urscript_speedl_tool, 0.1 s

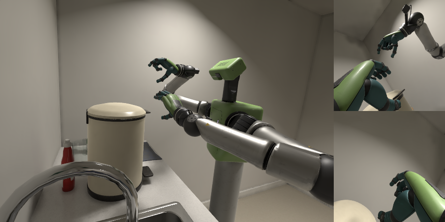R -62 -43 823, -70 57 -44, -49 -82 -29, 47, tips 15 4 123, 15 89 124, 6 44 74, -10 40 66, -21 39 59. L -9 108 717, -54 38 75, 15 92 -36, 70, tips 15 -4 125, 21 -89 126, 4 -89 125, -13 -90 122, -27 -88 110. Camera 496, 1 17 99, 100 -7 0

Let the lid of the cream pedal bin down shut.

halt
